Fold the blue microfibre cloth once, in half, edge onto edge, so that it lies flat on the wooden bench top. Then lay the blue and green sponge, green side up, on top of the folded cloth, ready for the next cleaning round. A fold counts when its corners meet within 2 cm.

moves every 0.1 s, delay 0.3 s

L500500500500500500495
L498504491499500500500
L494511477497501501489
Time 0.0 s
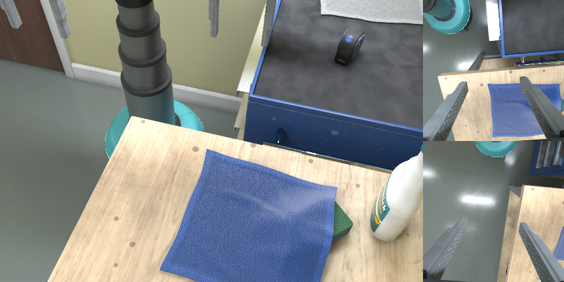C553 R427623402499600500597500474080e375573445 L511629405500600499596500474080e557587452

L490517465496501502500
L488520459495501502493
L488521458494501502500e486496479
L488522457494501502494
L489524457494501502500
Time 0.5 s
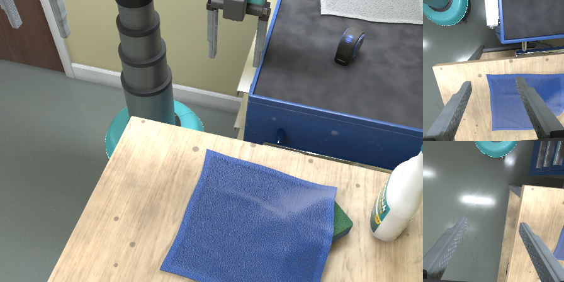C553 R427623402499600500597501474080e375573445 L508635391498600494596500472060e552583446

L489525458494501502494
L489526460494501502500
L489528460494501502495
L489531462494501502500
L490534465494501502497
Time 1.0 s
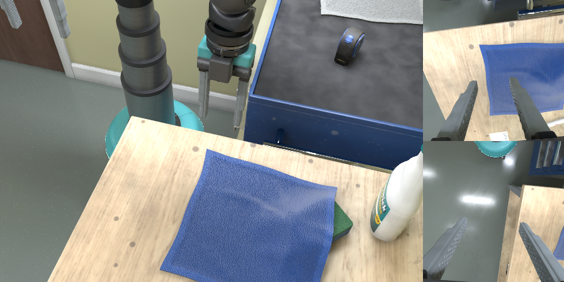C553 R427623402499600500597501474080e375573445 L502649369495599484595500470048e543583434

L492536471
L494538477496500501500
L496537485
L499533493
L500527498
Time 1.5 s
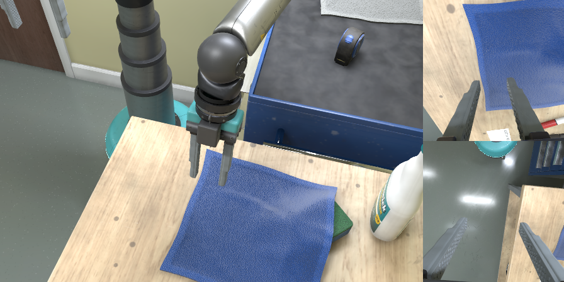C553 R427623402499600500597501474080e375573445 L497668351492597477595500469040e532590423

L500521500
L500513500
L500505500
hold
hold
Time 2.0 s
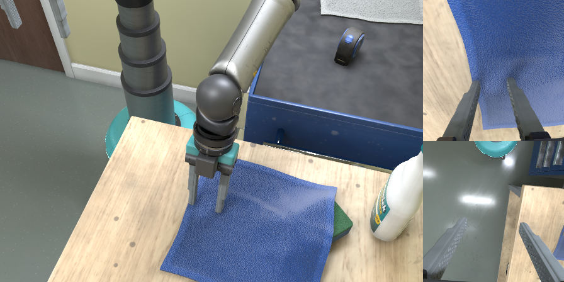C553 R427623402499600500597501474080e375573445 L497681349492597476595500469040e529597421

L489501504
L476502507
L465502510e487494494
L458501513
L455501514
L454502514
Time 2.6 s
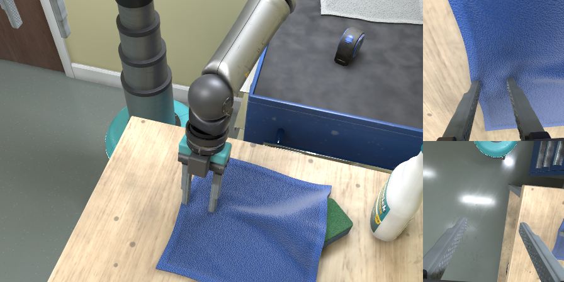C553 R427623402499600500597501474080e375573445 L490681351492597475595500469040e526596419

L459502513
L467501511e481497493
L482501506e488496496
L494502502
hold
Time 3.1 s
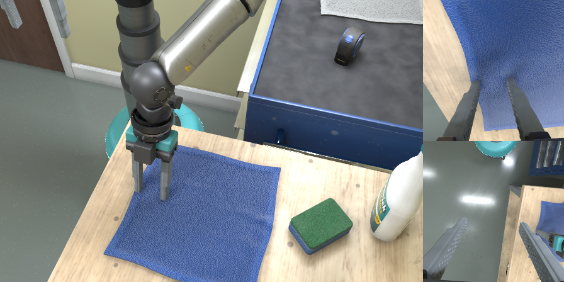C553 R427623402499600500597501474080e375573445 L467681358492597475595500469040e516594414

hold
R509512496 L500487500500500500490
R520525492499499500495 L502474501500500500490
R529534490497496501500 L511474502500500500487
R532538488494491502490 L522483504
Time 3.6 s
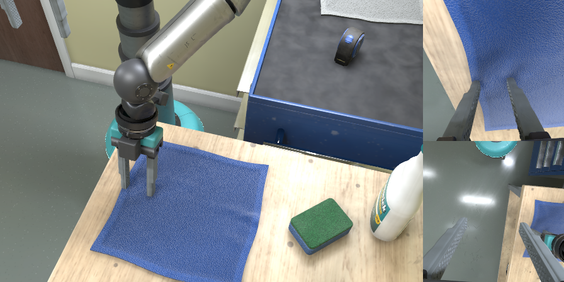C553 R428625401499600500597500474080e376574444 L464679359492597475595500469037e515593414

R533539486490486502500 L534489507500499500500
R532538485486482501488 L544493509
R529534486484480500500 L549495510500499501500
R527530487484479499487 L551496510
R526528487484478498500 L552497510501499500500
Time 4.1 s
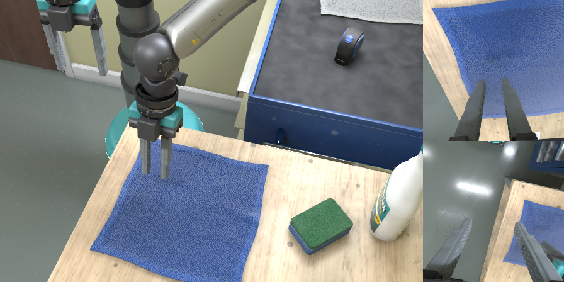C553 R445646395498599485600501494056e387583438 L479670361492596475595500470024e529589421

R525526488484478497487 L552498510
R524524489485479495500 L551499510500499500500
R523523490485479494489 L551500510500498500500
R522521491486480494500 L548500508
R519517493489483494500 L541499507500499499500
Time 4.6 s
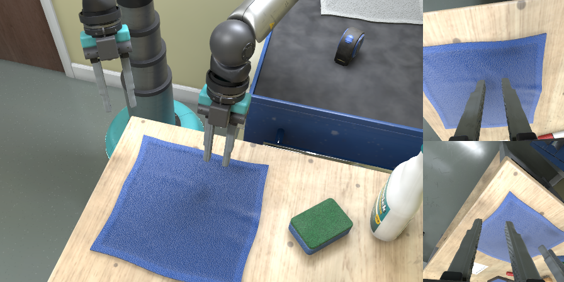C553 R460661389515590459594500535033e388592436 L507669368492597475596501471024e548592437

R510509496494490496500 L523499504
L507500501
R499500500
R500500500
R500502501 L500502501
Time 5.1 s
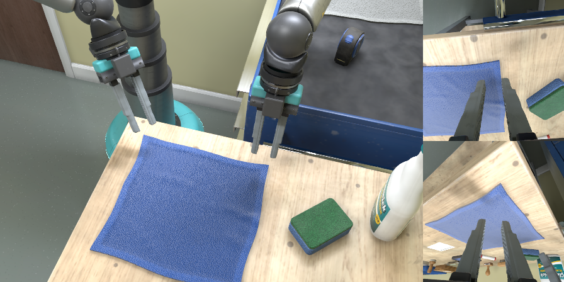C553 R468668386534581452582500557024e386599436 L524668371493597475596500473024e554595447

R497510505 L502509502
R494519509 L504517503
R495523509 L504521502
R499522505 L502520500
R502520498 L500518497
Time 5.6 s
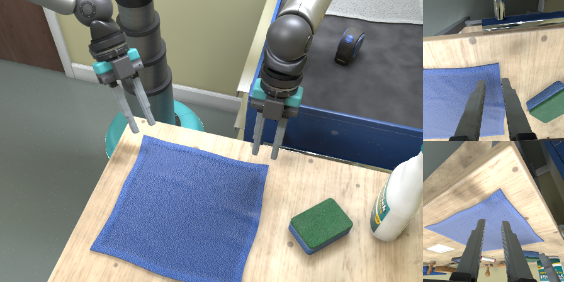C553 R467672388533581452582500557024e385602437 L525672372493597475596500473024e554596447

R506516493 L499515495
R507511492 L498511494
R506506492 L498507495
R503503495
hold
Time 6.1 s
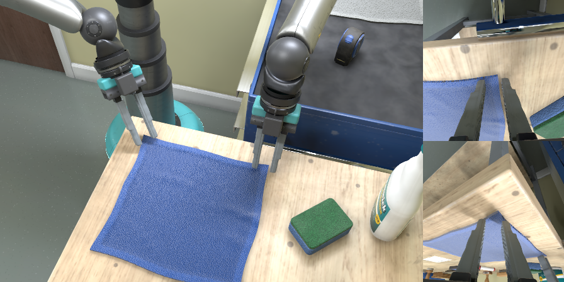C553 R468682387534581452582500557024e388608437 L525681370493597475596500473024e552597443

hold
L500502500
R500503500500501500491 L500502500500500500493
L499503501
R501503501500500501491 L498503502500500500490
L497503502
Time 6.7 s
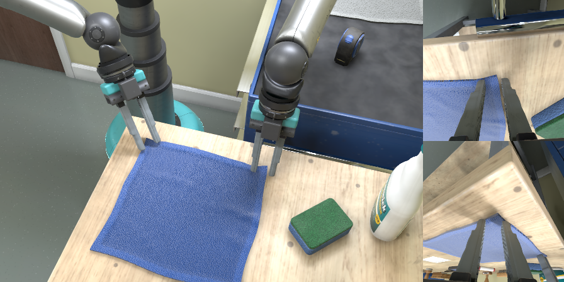C553 R469682386534581452582500557022e389609437 L525682369493597475596500473023e552597442

R501503500501500501495 L498503502501499500495
R501503501 L497503503
L498503503
R500503501500500500500
R501501501 L500501503
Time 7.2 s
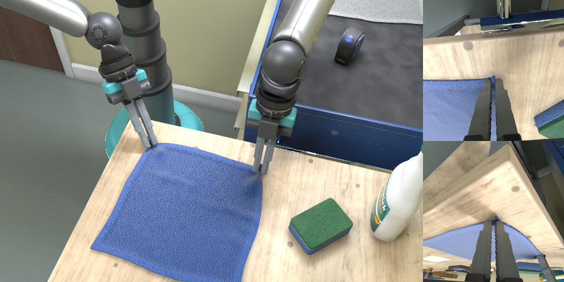C553 R470682386533581451582500557003e390609436 L523682370492596475596500473004e552597442

R501493505 L502493506
R502483510 L504483510
R503473515 L506473516
R505468520 L508468522
R506469524 L510469526
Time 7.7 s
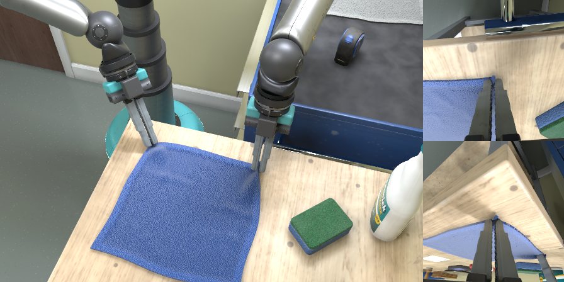C553 R470680388533581451582500557003e389607436 L523680372493597475596500473004e554597446

R507472527 L510473529500501500500
R507477528 L510478530
R507482525 L509482528
R504490515 L505490517
R501497505 L502497506
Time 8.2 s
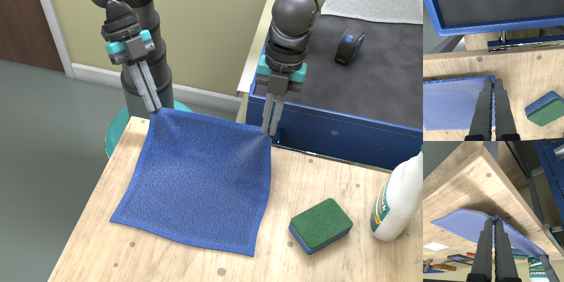C553 R473664400533581451582500557003e387598436 L528664385492596475596500473004e561600464

hold
hold
hold
hold
hold
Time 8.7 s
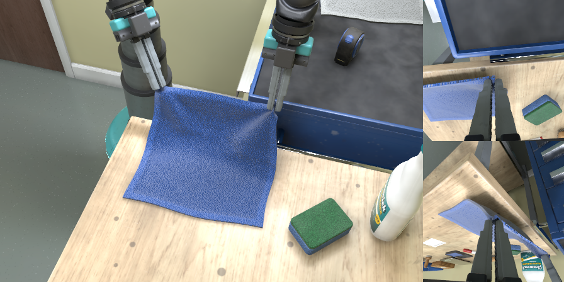C553 R474660406533581452582500557003e388596436 L530660392492597475596501473004e562601468

hold
R500500500
R499500491501499500500 L499501492501499499500
R497501476502498499500 L498501478502497499500
R494502463504498499500 L495501465503497499500
R492504456505497499500 L493502458505498498500
R491507455505498498500 L491506456506499498500
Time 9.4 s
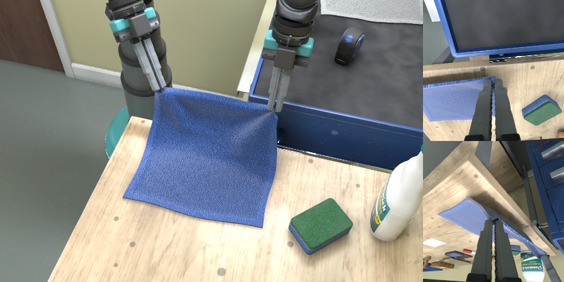C553 R474661403534581453582499557003e387596436 L530660389493597476597500474004e561600463

R489513457506499498500 L490512456506499498500e467487448
R489517461507500498500 L491518458505499498500
R491521464506500498500 L492520461505500498500
R492521469504500499500 L494522469505500498500
R493519476503500499500 L495520475503499499500
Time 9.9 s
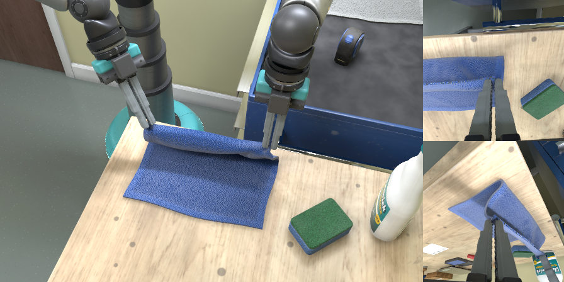C553 R470665379537585463580491559003e390601435 L525664366496599486597500477004e546593435

R495513486 L498514484501499499500
R498506494501500500500 L500506493
hold
hold
hold
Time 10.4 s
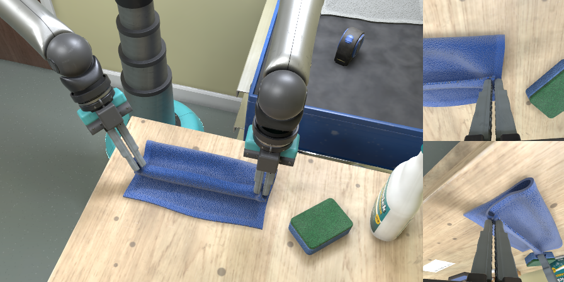C553 R467674367539586468580485558003e399609435 L522674353498600494597500477004e531598422

hold
R499500500500500500515 L500500500500500500514
hold
hold
R501500501
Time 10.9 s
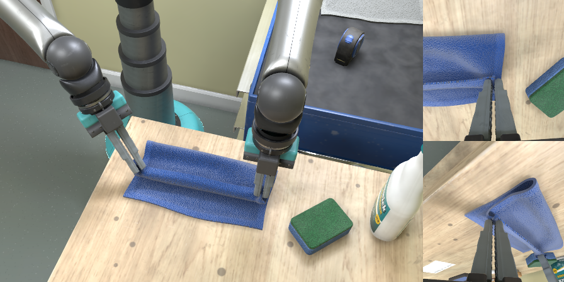C553 R466674366539587469580485558008e399609435 L522674353498600493597500477010e531598422

R500498500500500500508 L501498500500500500511
R497490499 L504489497500501500500
R493480499 L508479494499502499527
R489472504 L515478492497510497500
R486469510 L523483491495519495530
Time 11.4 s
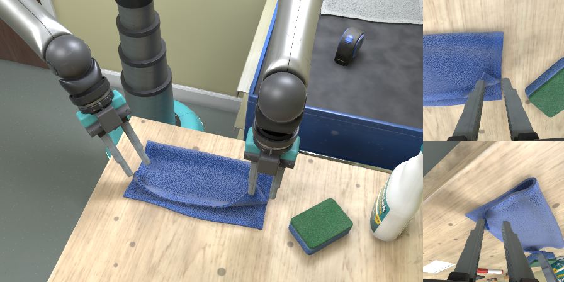C553 R466673366539587469580485558026e398608435 L523672352498600493597500477029e531597422

R482469516 L528490490494524493500
R480471520 L530496489494525492522
R480476521 L531499488493526492500e506500504
R483482519500499500500e474484510 L532500486493526492507e504501503
R490490512 L532499484492525493500
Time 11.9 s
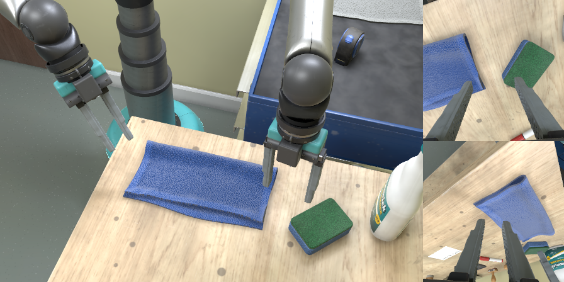C553 R457657372539587468580485558026e384598437 L535664347505599484583487446073e534595424

R497497504500500500500 L528499485493522494500
R500501500 L518500491496514496500
hold
hold
hold
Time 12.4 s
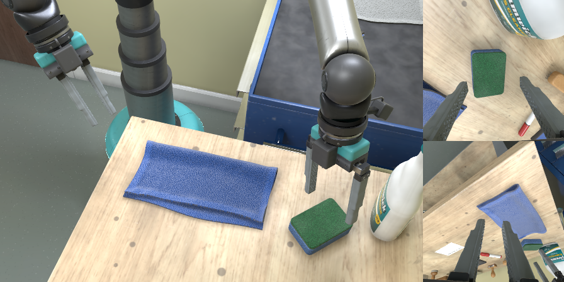C553 R452652378539586468580485558026e376593440 L550664341507595471553472420080e535597425

L496515497
L491528495
L492532497
L498527499499500500497
L500518500
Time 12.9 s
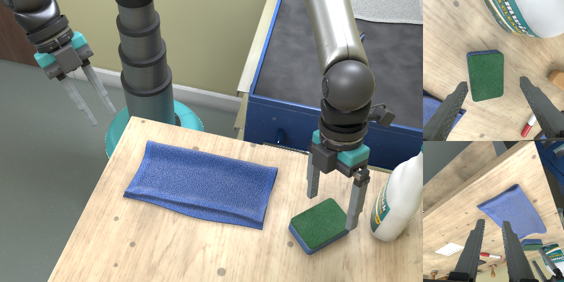C553 R452652378539586468580485558026e376593440 L548670339507595470553471420080e532601423

L500509500500500500497
L500504500
L500502500500500500497
hold
L500500500500500500497
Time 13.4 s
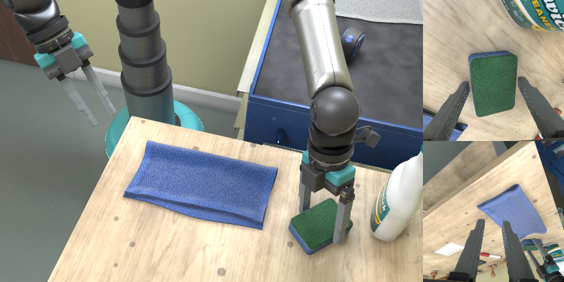C553 R452652377539586468580485558026e376593440 L548679339507595470553471420075e530606422

hold
L500498500500500500497
L500490500
L500481500500500500497
L500474501
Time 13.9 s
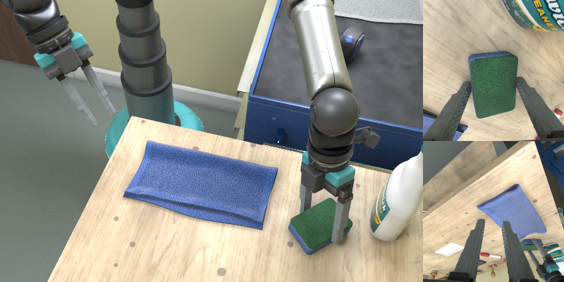C553 R452652378539586468580485558026e376593440 L548679339507595470553471420066e530606422

L500472500500500500497
L500482500
L499494500500500501497
hold
L501501500500500500497
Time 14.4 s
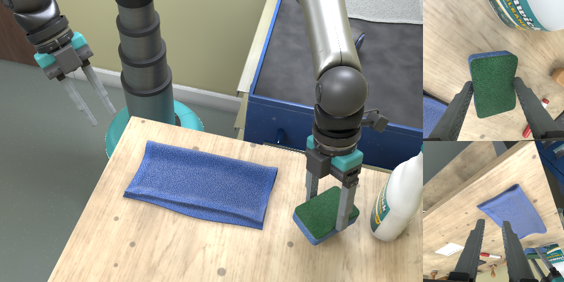C553 R452652378539586468580485558026e376593440 L548667339507595470553471420061e533600424

hold
L500500500500500500497
L492498503500504500500e506492503
L479496510500512500500
L469495516500517500500
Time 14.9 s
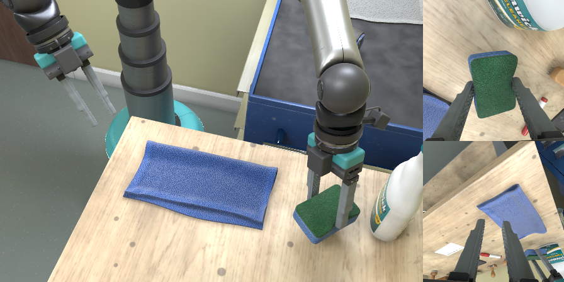C553 R452652378539586468580485558026e376593440 L548667339507595470553471420055e533600424

L465496518500518500500
L462496517500518500500
L460498518501519501497
L457499520501519501496
L454501522500518500500e505497506
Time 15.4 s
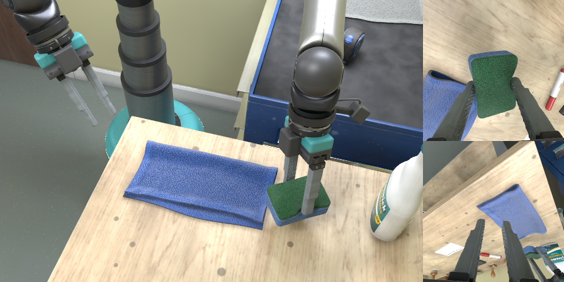C553 R452652378539586468580485558026e376593440 L532665346498595469528470409054e542595431

L452503523500517500500e502497502
L452506523501517501500e499499499
L455511520500515501500e497501497
L463517517500511500500e495503495
L476521512501507500500e494504494
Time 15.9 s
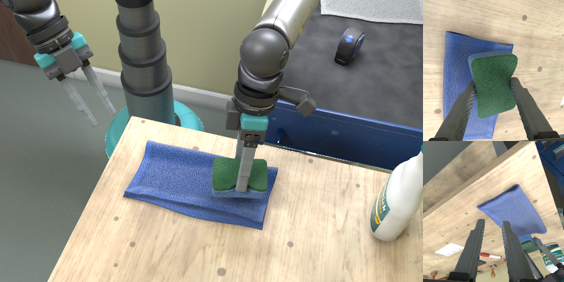C553 R452652378539587468580485558026e376593440 L506666358488595472495471404052e544594433

L489521505
L498516501
L501508500
hold
L500500500
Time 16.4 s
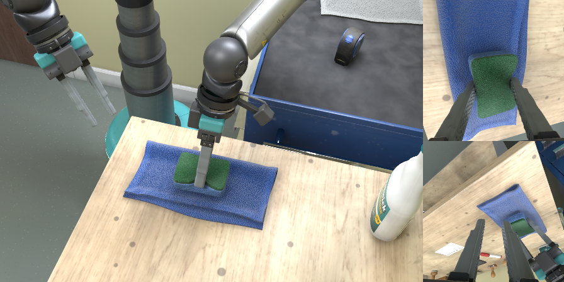C553 R452652377539586468580485558026e376593440 L495676363485595474484471406052e542596431

hold
L500500500500500500528
L500499500
L500498500
L500497500
L500489500
L500476500
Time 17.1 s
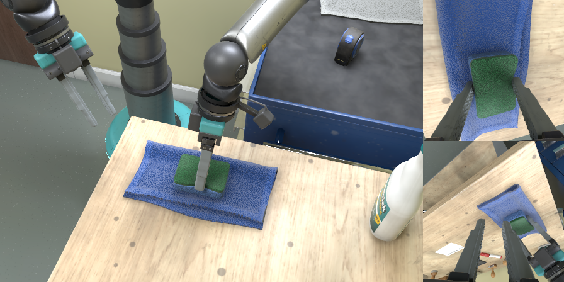C553 R452652378539586468580485558026e376593440 L495676363485595473484471406066e542596431

L503464501
L507457503
L513458506
L518463508
L516475507
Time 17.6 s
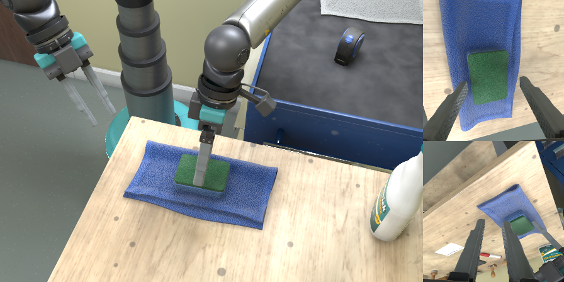C553 R452652378539586468580485558026e376593440 L496664363485595473485471406080e545593434

L507489504500501500500
L501499501
hold
hold
L500500500
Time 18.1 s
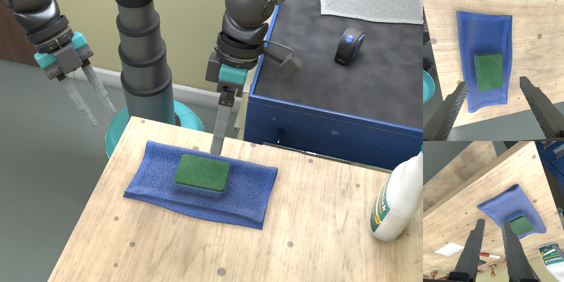C553 R452652378539586468580485558026e376593440 L502650366484595473484471406080e549591439

hold
hold
hold
hold
hold
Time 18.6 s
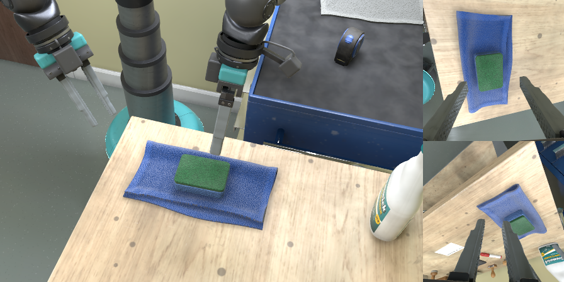C553 R452652378539586468580485558026e376593440 L502650366484595473484471406080e549591439

hold
hold
hold
